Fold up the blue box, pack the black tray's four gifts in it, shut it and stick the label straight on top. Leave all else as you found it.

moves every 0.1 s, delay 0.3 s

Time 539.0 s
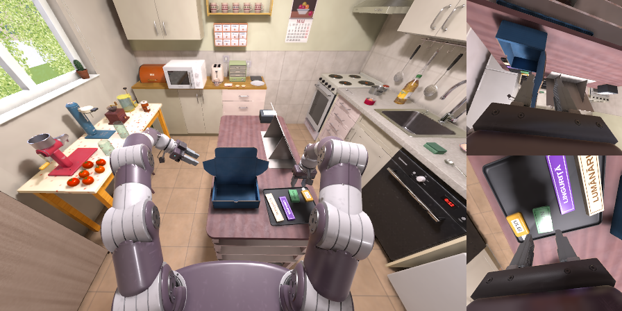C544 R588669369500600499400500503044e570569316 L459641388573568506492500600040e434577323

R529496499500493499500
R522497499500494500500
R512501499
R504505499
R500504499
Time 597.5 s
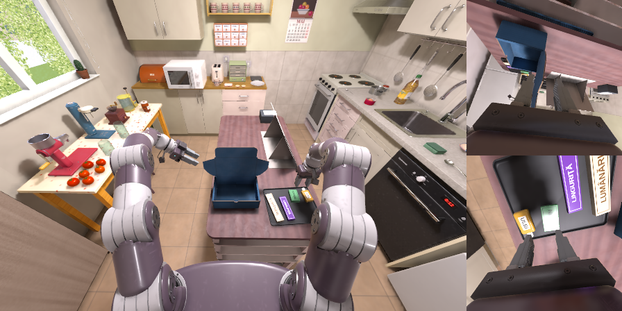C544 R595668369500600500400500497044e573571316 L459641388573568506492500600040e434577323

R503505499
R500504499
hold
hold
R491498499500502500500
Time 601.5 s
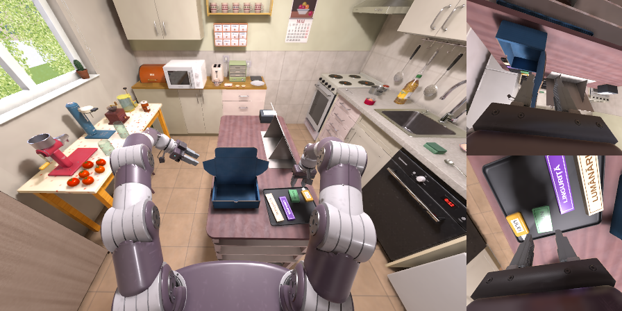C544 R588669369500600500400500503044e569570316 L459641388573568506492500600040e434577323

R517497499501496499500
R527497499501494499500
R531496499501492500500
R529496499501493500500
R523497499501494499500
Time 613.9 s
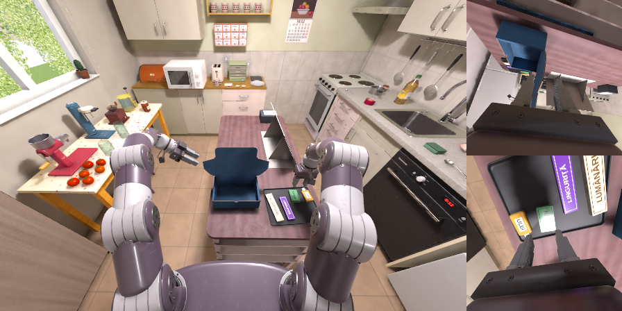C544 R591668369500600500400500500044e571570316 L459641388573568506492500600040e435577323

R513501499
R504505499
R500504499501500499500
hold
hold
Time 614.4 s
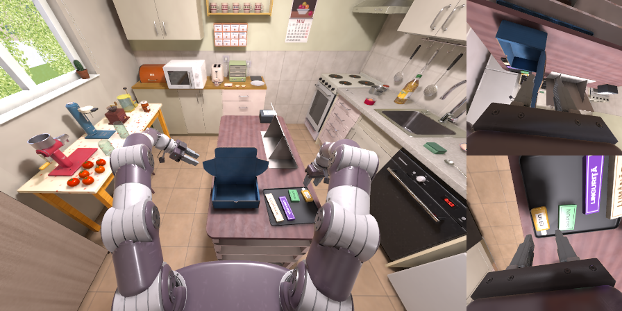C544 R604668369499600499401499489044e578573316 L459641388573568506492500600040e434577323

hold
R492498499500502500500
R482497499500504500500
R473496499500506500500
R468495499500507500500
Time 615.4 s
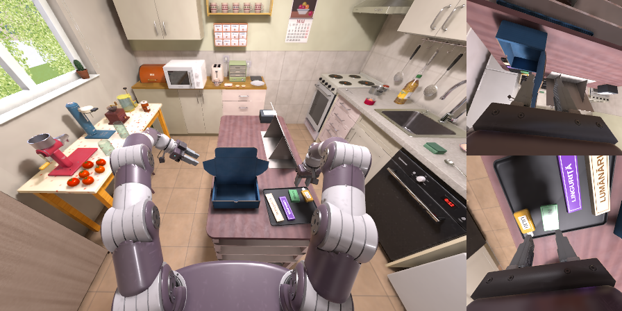C544 R591667369501600500400501500044e571569315 L459641388573568506492500600040e434577323

hold
hold
hold
R508498499500498500500
R517497499500496500500
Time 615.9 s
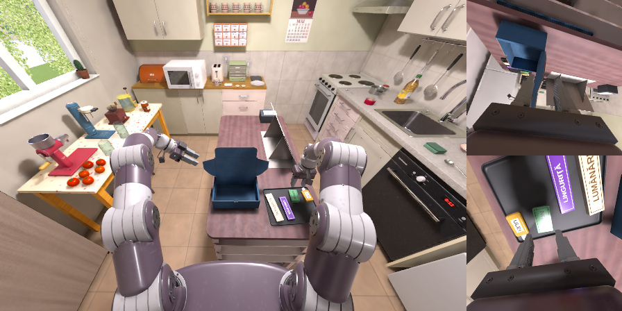C544 R588669369500600500400500503044e569570316 L459641388573568506492500600040e434577323

R526496499500494500500
R531495498500492500500
R529495498500493500500
R523497499500495499500
R513501499500497499500
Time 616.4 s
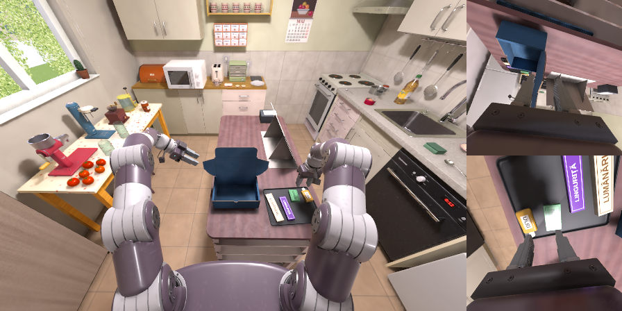C544 R596668369499600500400499496044e573571316 L459641388573568506492500600040e434577323

R503505499
R500504499
hold
hold
R499499499
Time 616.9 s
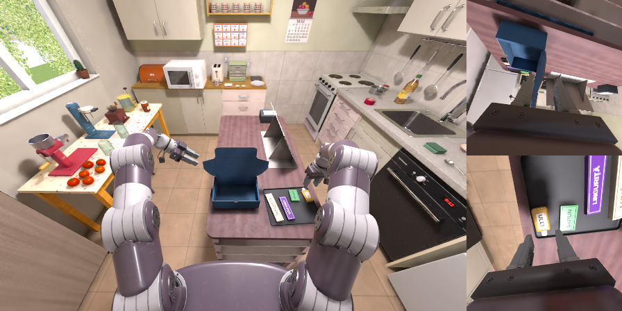C544 R604669369500600499401500489044e578574316 L459641388573568506492500600040e434577323

R498499499
R491498499501502500500
R483497499500504500500
R474496499500506500500
R469495499500508500500
R471495499500507500500
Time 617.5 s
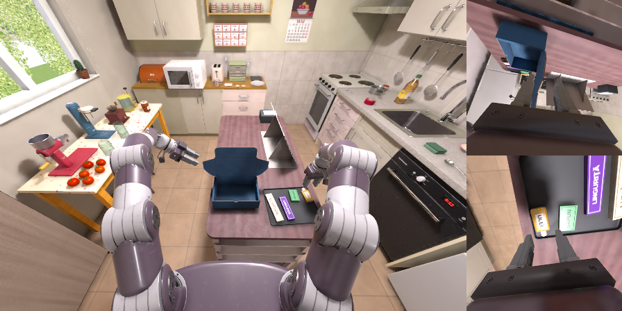C544 R603669369500600500400500490044e577573316 L459641388573568506492500600040e434577323

R477497498500505500500
R487502498500503501500
R496505499
R500505499
R501501499
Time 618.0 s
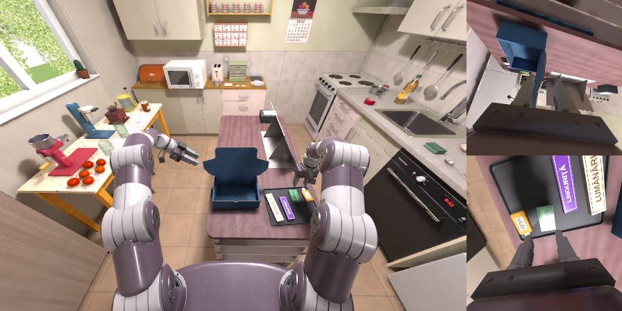C544 R589667369501600500400501502044e570569315 L459641388573568506492500600040e435577323

hold
hold
R508498499500498500500
R517497499501496499500
R527496499501494499500
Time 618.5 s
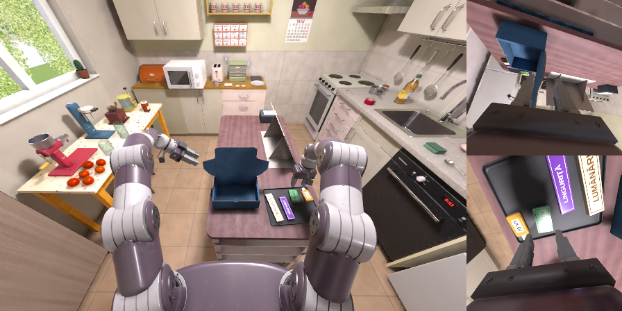C544 R588669369500600500400500503044e569570316 L459641388573568506492500600040e434577323

R531495500501492499500
R529496499501493500500
R523497499501495500500
R512502499500497499500
R503505499
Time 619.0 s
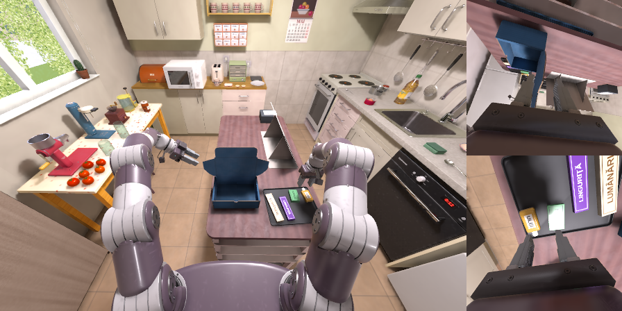C544 R598668369500600501400500494044e574571315 L459641388573568506492500600040e434577323

R500504499
hold
hold
hold
R491498499500502500500
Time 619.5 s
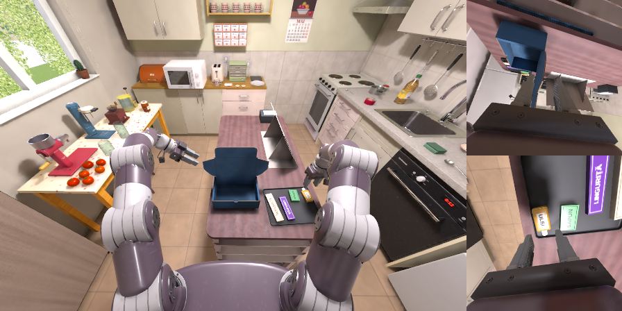C544 R604669369501600501401501489044e578573316 L459641388573568506492500600040e434577323

R482497499500504501500
R473496499500506501500
R469495499499508500500
R470496498499507500500
R477497498499505501500
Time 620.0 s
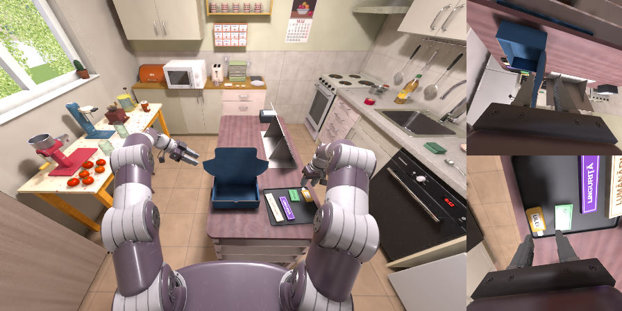C544 R599668369500600501400500493044e576572316 L459641388573568506492500600040e434577323

R488501499500503501500
R496505499
R500505499
hold
R500499499
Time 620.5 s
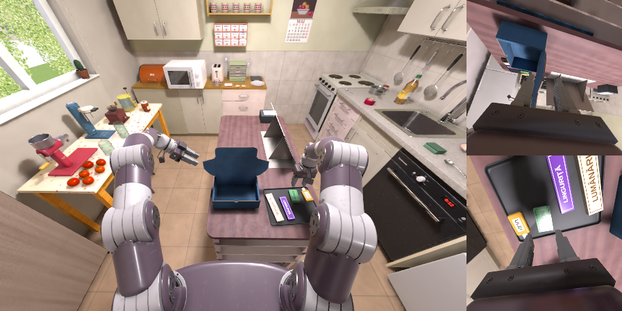C544 R588668369500600500400500503044e569569315 L459641388573568506492500600040e435577323

hold
R501498499
R508498499500498500500
R516497499500496500500
R526496499500494500500
R531495499500493500500
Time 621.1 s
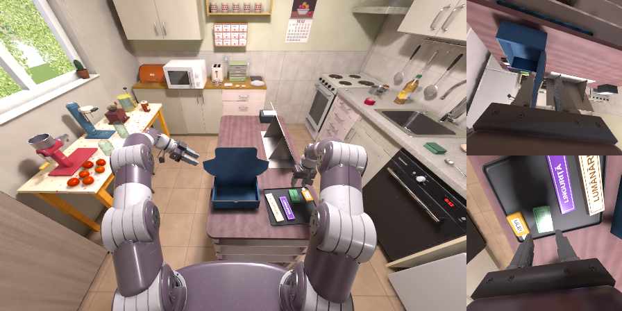C544 R589669369500600500400500502044e569570316 L459641388573568506492500600040e434577323

R529496498500493500500
R522497498500494500500
R512501499
R503505499
R500504499
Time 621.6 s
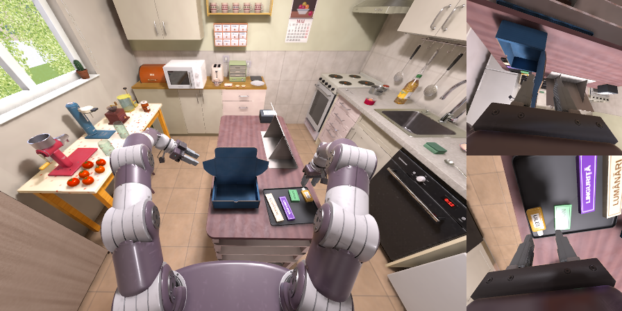C544 R602667369499600500400499491044e576572316 L459641388573568506492500600040e434577323

hold
hold
R492498499501502499500
R483497499500504499500
R473496499500506500500
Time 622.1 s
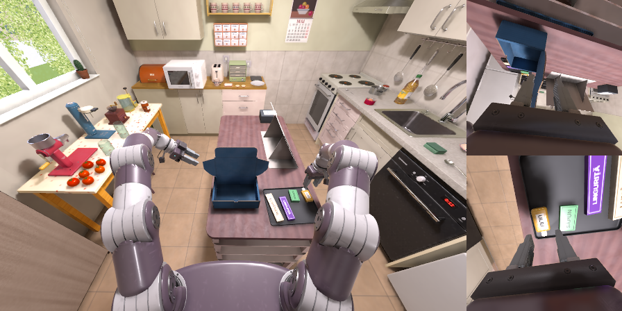C544 R604669368499600499401499489044e578574316 L459641388573568506492500600040e434577323

R468495499500507500500
R471496499500507500500
R478497499500506501500
R488502499
R496505499
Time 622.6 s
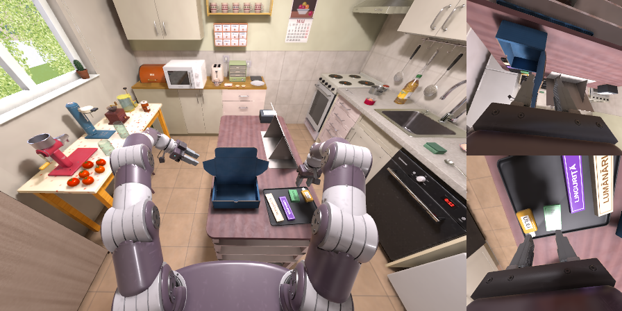C544 R592667369501600500400501499044e572570315 L459641388573568506492500600040e434577323

R500505499
R500501499
hold
hold
R508498499500498500500
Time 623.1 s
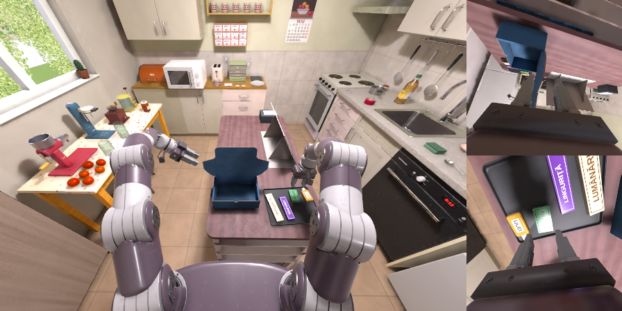C544 R588669369500600500400500503044e569570316 L459641388573568506492500600040e434577323

R517497499500496500500
R526496499500494500500
R531496499500493500500
R529496499500493500500
R522497499500494499500
R512501499501497499500
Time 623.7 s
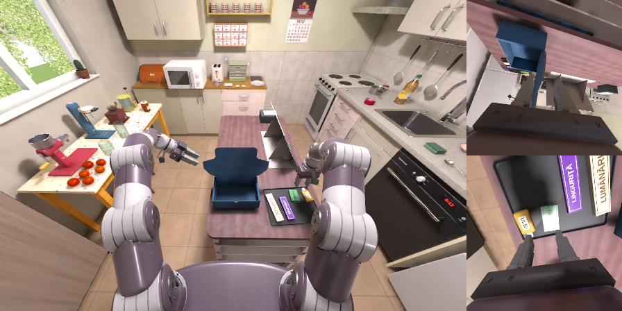C544 R594668369500600500400499497044e573571316 L459641388573568506492500600040e434577323

R504505498
R500504499
hold
hold
hold
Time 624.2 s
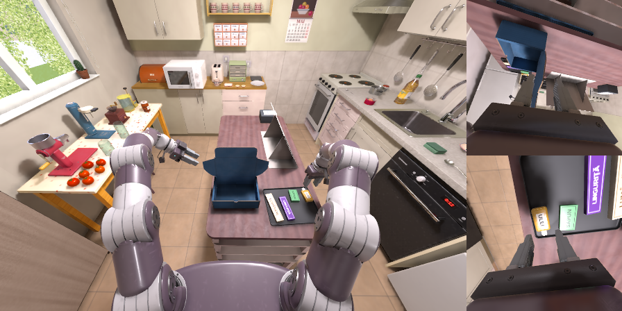C544 R604668369500600500401500489044e578573316 L459641388573568506492500600040e434577323

R492498498500502500500
R483497499500504500500
R473496499500506500500
R468495499500507500500
R470495499500507500500
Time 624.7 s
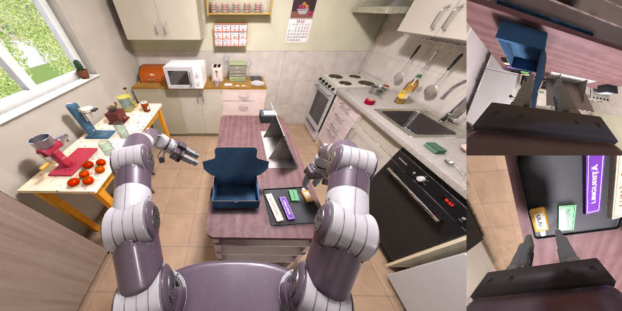C544 R602669369500600500400500491044e577573316 L459641388573568506492500600040e434577323

R477497499500506500500
R488501499
R497505499
R500505499
hold
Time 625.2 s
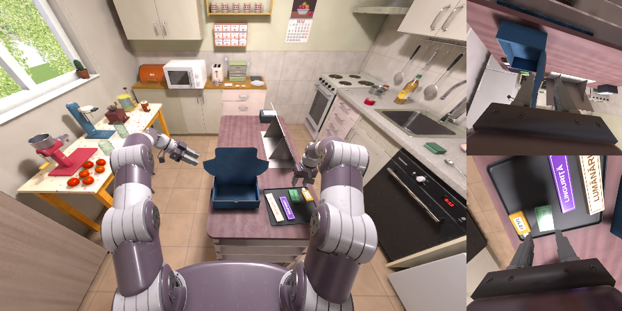C544 R588667369501600500400501503044e570569315 L459641388573568506492500600040e435577323

hold
hold
R508498499500498501500
R517497499500496500500
R526496499500494500500
R531495498500492500500
